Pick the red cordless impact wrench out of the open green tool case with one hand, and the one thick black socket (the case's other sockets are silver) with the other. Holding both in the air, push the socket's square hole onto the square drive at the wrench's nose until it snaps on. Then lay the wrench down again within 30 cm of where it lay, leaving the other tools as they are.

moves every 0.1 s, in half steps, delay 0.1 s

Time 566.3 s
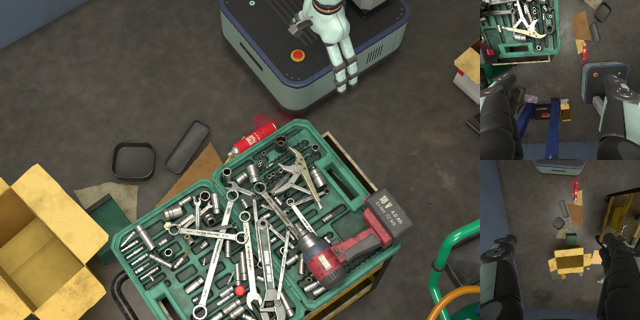C565 R421830539500600500556500417152t500408677i515590678m485590678e461777617 L533833467500600500444500583152t500592677i515409678m485409678e579754542

hold
R513506487499508497500t500504500i500497500m500497500 L504504489499500502500t500496500i500504500m500504500
R532516466496520492500t500507500i500493500m500493500 L510512470496500505500t500493500i500508500m500508500
R549526449496528488500t500510500i500490500m500490500 L515520454496502507500t500490500i500510500m500510500
R553530442494532485500t500510500i500490500m500490500 L518522447495502509500t500490500i500510500m500510500
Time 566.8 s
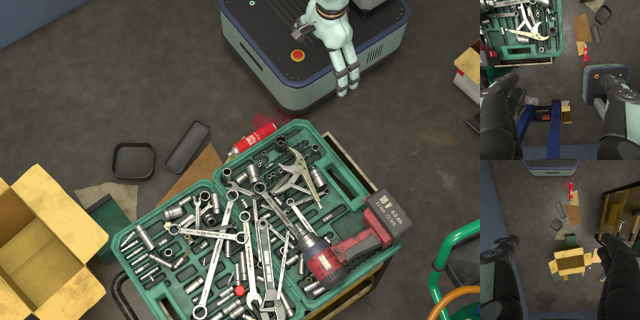C565 R428833533505600498545496411144t500416677i515582679m485582679e462779613 L535836461497600498444500583144t500584677i515418678m485418678e578755540

R554530440494534485500t500509499i500490499m500490499 L516522444493502508500t500491500i500510500m500510500
R555530440494534485500t500507499i500490499m500490499 L518522445493502508500t500493500i500510500m500510500
R557530441494534487500t500506500i500490500m500490500 L518522445492502510500t500494500i500510500m500510500
R555530442494534487500t500506500i500490500m500490500 L519522443492502510500t500494500i500510500m500510500
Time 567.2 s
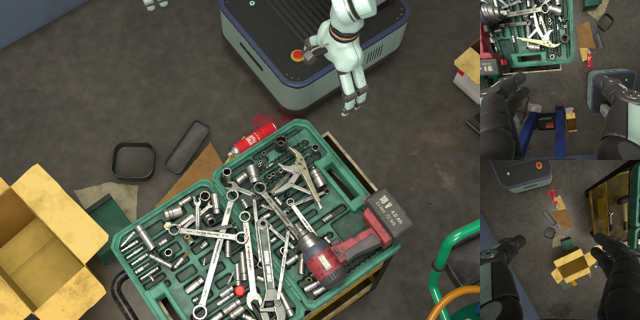C565 R440839520513599492521489403120t500426676i515569678m485569678e464784607 L539840449490599494446500584121t500574677i515431678m485431678e576757535

R555530442492534485500t500507500i500489500m500489500 L518522445492502510500t500493500i500511500m500511500
R555530440492534485500t500508500i500489500m500489500 L517524442492502510500t500493500i500511500m500511500
R555530440494534485500t500508500i500489500m500489500 L517524442493502508500t500492500i500511500m500511500
R557528441494534485500t500508500i500489500m500489500 L518524445493502508500t500492500i500511500m500511500
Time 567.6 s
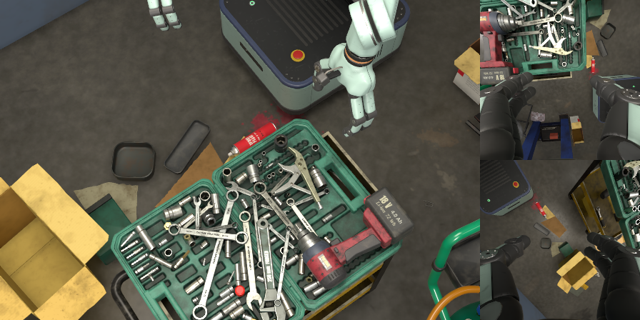C565 R452846507520597484494485401098t500435677i515556678m485556678e467788602 L542846437484598490447500585099t500565677i515444678m485444678e573761529

R555530440492534485500t500508500i500489500m500489500 L518522445492502510500t500491500i500504500m500504500
R555530442492534487500t500509500i500495500m500495500 L518520445492502510500t500491500i500504500m500504500
R555528442492534487500t500509500i500495500m500495500 L519522443492502510500t500491500
R557530441492534485500t500509500i500496500m500496500 L517524442493502508500t500500499i500504500m500504500
